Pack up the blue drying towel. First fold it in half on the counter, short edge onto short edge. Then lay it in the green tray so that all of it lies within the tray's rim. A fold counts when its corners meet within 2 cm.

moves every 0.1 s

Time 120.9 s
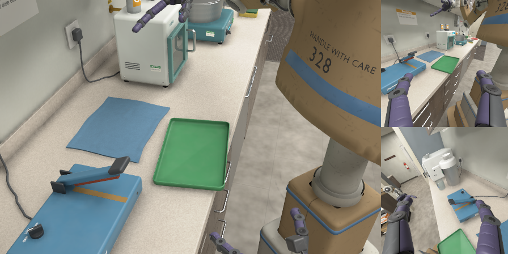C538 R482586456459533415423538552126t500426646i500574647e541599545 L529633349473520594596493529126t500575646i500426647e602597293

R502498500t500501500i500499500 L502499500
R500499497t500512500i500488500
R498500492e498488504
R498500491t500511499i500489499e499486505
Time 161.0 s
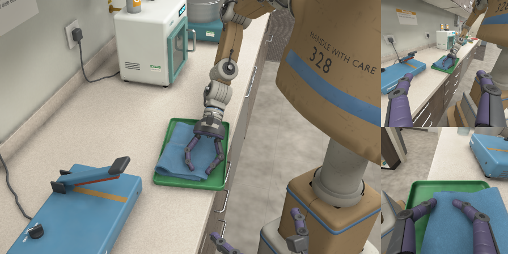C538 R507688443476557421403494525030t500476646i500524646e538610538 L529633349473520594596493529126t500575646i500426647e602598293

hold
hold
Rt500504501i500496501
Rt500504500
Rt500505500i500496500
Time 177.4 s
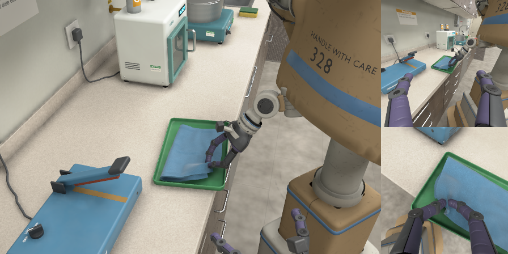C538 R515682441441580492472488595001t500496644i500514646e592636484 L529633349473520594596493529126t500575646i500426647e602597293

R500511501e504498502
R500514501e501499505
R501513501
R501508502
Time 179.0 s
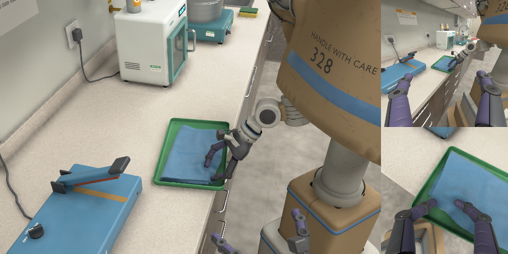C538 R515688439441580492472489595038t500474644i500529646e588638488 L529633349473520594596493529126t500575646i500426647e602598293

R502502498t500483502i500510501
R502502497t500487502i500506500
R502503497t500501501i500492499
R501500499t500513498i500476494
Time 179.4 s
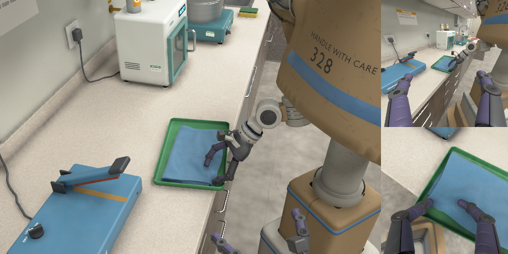C538 R515688438441580492472489595045t500471645i500532646e588638486 L529633349473520594596493529126t500575646i500426647e602598293

R500493505t500523494i500463488
R498486511t500525491i500465485
R497483513t500493503i500511504
R498485511t500481506i500526509e497501500
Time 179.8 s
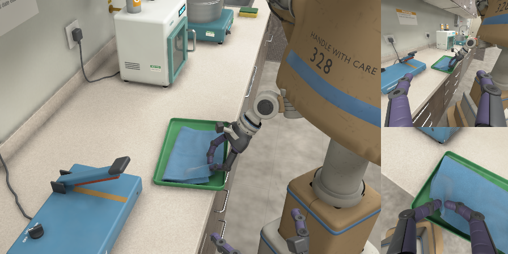C538 R514682442441581492472489595012t500483643i500512642e589637486 L529633349473520594596493529126t500575646i500426647e602598293

R499491506t500478506i500530509
Rt500490502i500514503
Rt500499500i500502500
Rt500503499
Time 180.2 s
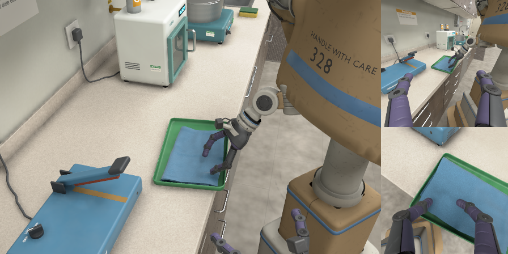C538 R514681442441580492472489595047t500468647i500532647e588637486 L529633349473520594596493529126t500575646i500426647e602598293

R500499503499499500500t500499499i500501499
R499499506498496501500
R497499510497492502500t500497500e495496534
R495500514496488503500e487490555
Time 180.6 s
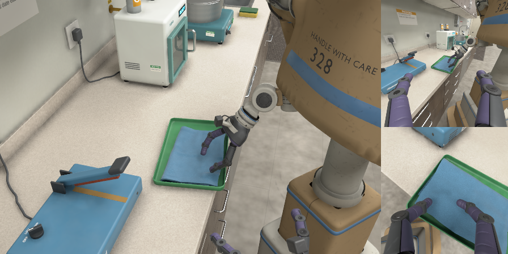C538 R513681445441579485464491593050t500467646i500533647e587637494 L529633349473520594596493529126t500575646i500426647e602598293

R495500516495485503500
R496500517494484503500
R495499518494483503500
R496500517493482503500
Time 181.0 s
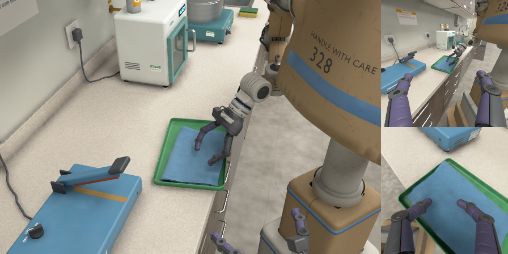C538 R510681451442574466444494583050t500466646i500533647e570626526 L529633349473520594596493529126t500575646i500426647e602598293

R496500517493482502500
R496500517494482502500
R496500517494483502500
R496500517494483502500
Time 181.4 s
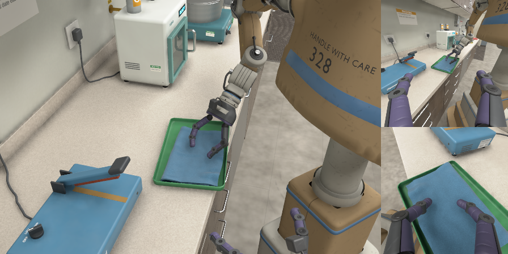C538 R508682458451569446425499567050t500466646i500533647e546606542 L529633349473520594596493529126t500575646i500426647e602598293

R495500516494482503500
R495500516494483503500
R495500516494484503500
R495501516494484503500
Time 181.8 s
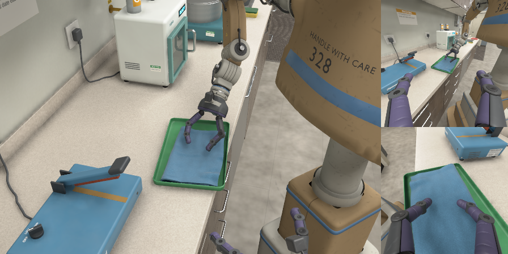C538 R506682464464562430411500546050t500466646i500533647e535593545 L529633349473520594596493529126t500575646i500426647e602598293

R495504514495485502500
R497509510496489502500
R498512507498493501500
R499512507499496501500
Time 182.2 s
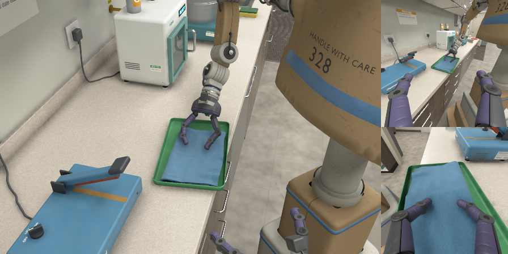C538 R505686468473557423406500533050t500466646i500533647e533593544 L529633349473520594596493529126t500575646i500426647e602598293

R499508510500496500500
R498500514500495500500
R497490514501496500500
R499480504502498500500
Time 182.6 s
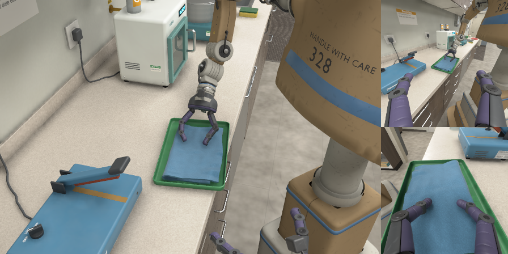C538 R504685474478558421404500527050t500466646i500533646e531592544 L529633349473520594596493529126t500575646i500426647e602598293

R500476489504499499500
R499483473507500498500
R499492462510500497500
R499496457512500497500
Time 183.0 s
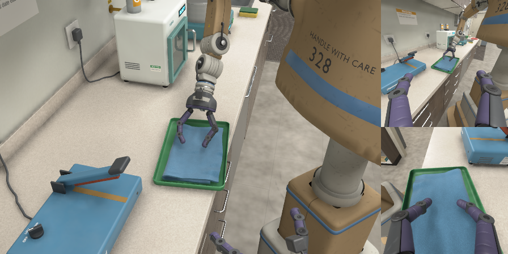C538 R503680461480567429404500527050t500466646i500533646e526586543 L529633349473520594596493529126t500575646i500426647e602598293

R500497455513499497500
R499497456512499496500
R499497459512499496500
R499497467510499497500
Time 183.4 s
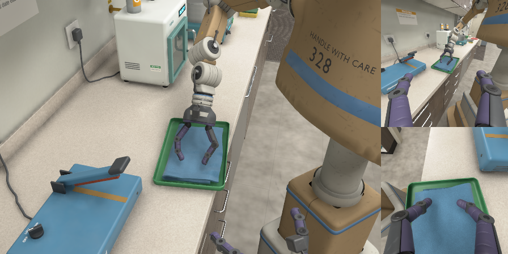C538 R502680443484579441404500526050t500466646i500533646e526601537 L529633349473520594596493529126t500575646i500426647e602598293

R500497478507500499500
R501498490
hold
hold
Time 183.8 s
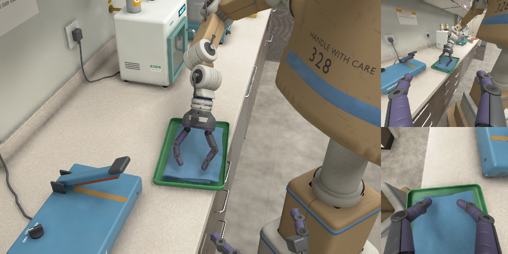C538 R502680439484582445404500527050t500466646i500533646e523608532 L529633349473520594596493529126t500575646i500426647e603598293

hold
R499505492501500502500t500496500i500505500
R498509484503501503500
R499510485503501503500i500504500
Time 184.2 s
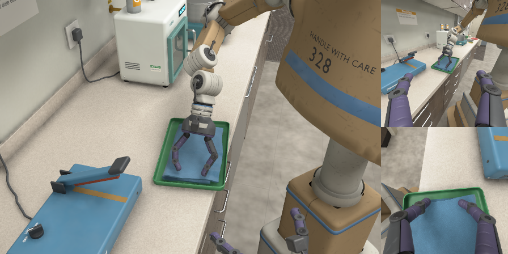C538 R501683435482583447404496527057t500463646i500537646e524612529 L529633349473520594596493529126t500575646i500426647e603598293

R499509490502501503500
R500508495
R501508499
R501508500
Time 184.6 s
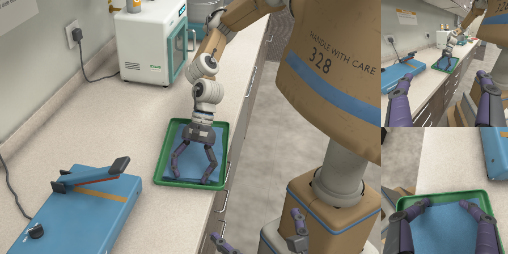C538 R500687433480583448404494528058t500462646i500537646e525617526 L529633349473520594596493529126t500575646i500426647e603598293

R501507500
R501504501
hold
hold
R500502501t500491500i500508500
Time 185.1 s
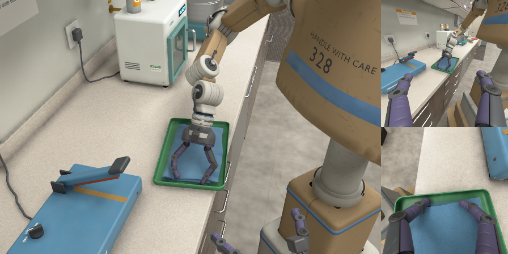C538 R500688433480583447404495528058t500463646i500538646e526618525 L529633349473520594596493529126t500575646i500426647e602598293

R499502501501498501500t500489500i500509500
R499502501501497500500t500488500i500510500
R500502501500497500500t500489501i500508500
R500502501t500491501i500506500
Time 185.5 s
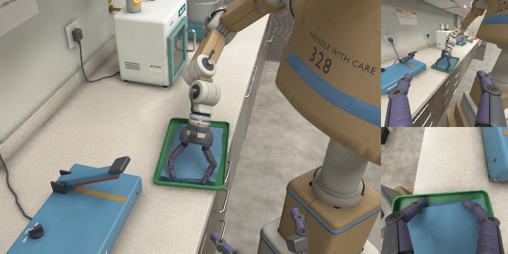C538 R499688433482582446403495525074t500455645i500546646e525617525 L529633349473520594596493529126t500575646i500426647e602598293

R501502501501498501500t500493501
R501502500501498501500t500497500i500501500
Rt500506500i500490500
Rt500514499i500479499
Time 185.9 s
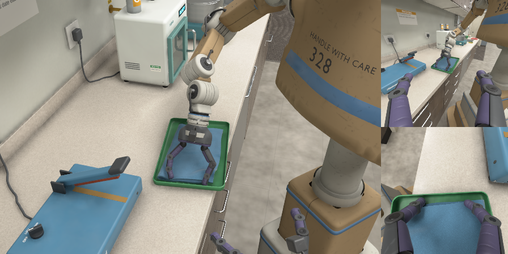C538 R499688433483582446403495523077t500453646i500547646e524617525 L529633349473520594596493529126t500575646i500426647e603598293

Rt500522497i500469495
R500502502501500501500i500476496
Rt500515498
Rt500509500i500494500
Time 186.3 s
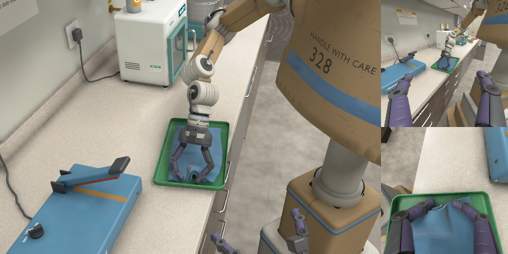C538 R499688433483583446403495523029t500474643i500519643e524617525 L529633349473520594596493529126t500575646i500426647e602598293

Rt500505501i500499502
Rt500502502i500502503
hold
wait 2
R501501500t500499501i500503501
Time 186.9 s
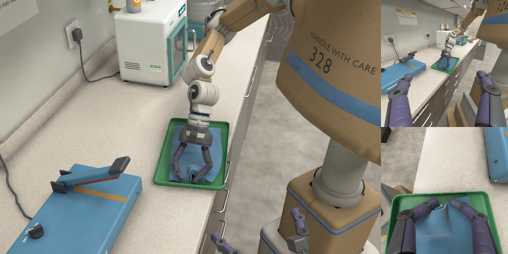C538 R499688433483583446403494523023t500479645i500519645e524617525 L529633349473520594596493529126t500575646i500426647e602598293

Rt500488504i500514504
Rt500471503i500534504
Rt500458501i500544501
Rt500460499i500540498
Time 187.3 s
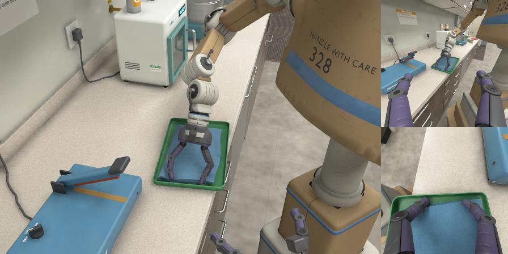C538 R498687433483582446403495523082t500454648i500552649e524617525 L529633349473520594596493529126t500575646i500426647e602598293

Rt500466495i500530494
Rt500473493i500520494
Rt500481494
Ri500506498
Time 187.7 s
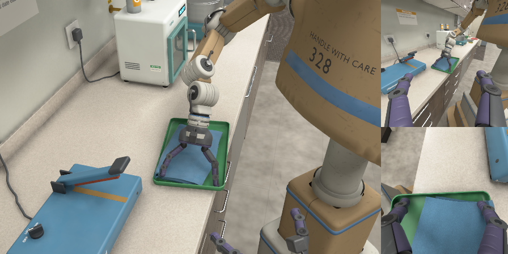C538 R499689433483583446403495523126t500420641i500575643e524617525 L529633349473520594596493529126t500575646i500426647e603598293

Rt500506503i500501500
Rt500513505i500498501
Rt500515505i500495502
R500500501t500515505i500492503
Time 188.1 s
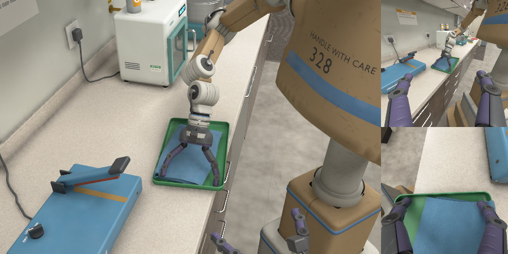C538 R499688433484583446403495523126t500426644i500574644e524617525 L529633349473520594596493529126t500575646i500426647e603598293

Rt500514504i500491503
Rt500514503
Rt500514502i500494501
R500502501
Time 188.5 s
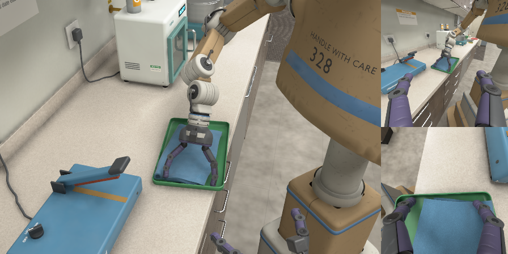C538 R500688433484583446403496523115t500434645i500566646e524617525 L529633349473520594596493529126t500575646i500426647e602598293

Rt500510502i500496501
hold
hold
R500490502
R500478502
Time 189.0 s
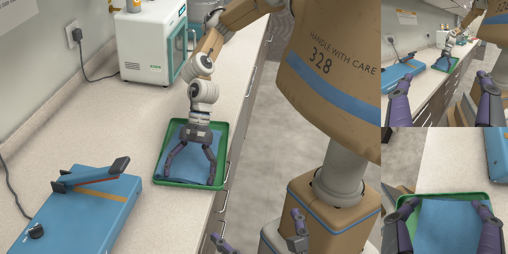C538 R499685433483583446403495523105t500442647i500564647e524617525 L529633349473520594596493529126t500575646i500426647e602598293

R500474503499500502500t500498500i500500501
R502477508497500501500t500493499i500501500
R503482520493501500500t500492499
R504486529489502500500i500501499
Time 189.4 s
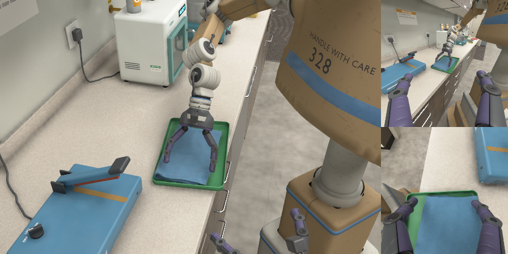C538 R500677439482579441403496524112t500436647i500564647e523608532 L529633349473520594596493529126t500575646i500426647e603598293

R504488532487501501500e507453530
R503488530487501501500e501453522
R501490524490501501500
R501493516493501501500
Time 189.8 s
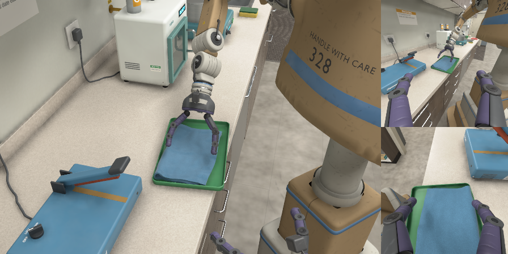C538 R501672450481569430403500526114t500434646i500565647e524589541 L529633349473520594596493529126t500575646i500426647e603598293

R501496508496500501500
hold
hold
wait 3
R502499500
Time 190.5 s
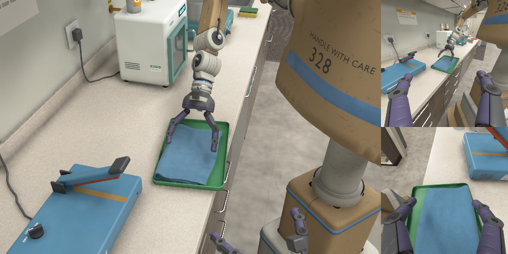C538 R501672451481567428403500526114t500434646i500565647e524587542 L529633349473520594596493529126t500575646i500426647e603598293

hold
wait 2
R503499498500500501500t500513500i500488500
R504501496501500502500
R505501495501500502500i500488500
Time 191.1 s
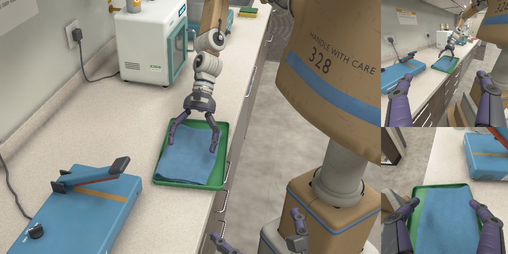C538 R501672450480567429403499526096t500444647i500557647e525588542 L529633349473520594596493529126t500575646i500426647e603598293

R505501495501500502500t500505500i500488500
R505501495501500502500t500503500i500488500
R505502495501500502500t500504500i500488500
R505502495501500502500t500506500i500488500
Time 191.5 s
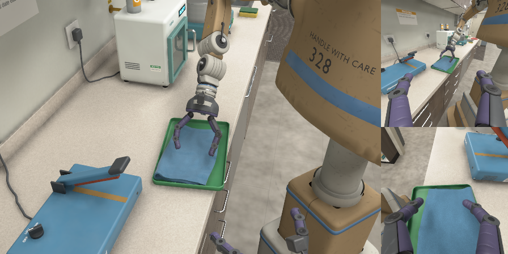C538 R503674448478568430404495526078t500449646i500544647e527592542 L529633349473520594596493529126t500575646i500426647e603598293

R505501495501500502500t500508500i500488500
R505501495501500502500t500509500i500488500
R505502495501500502500t500508500i500488500
R504502495501500502500t500509500i500488500
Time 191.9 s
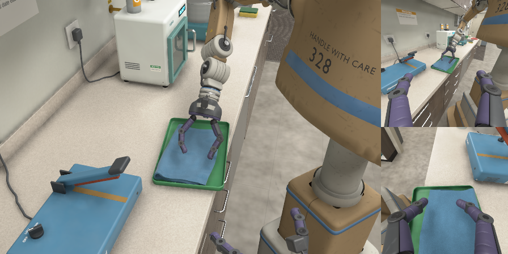C538 R504675446476568431404492526054t500459646i500530647e529596541 L529633349473520594596493529126t500575646i500426647e603598293

R504501495500500502500t500511500i500495500
R504501495501501502500t500512500i500495500
R505502495501501502500t500513500i500497500
R505502495501500502500t500503499i500494499
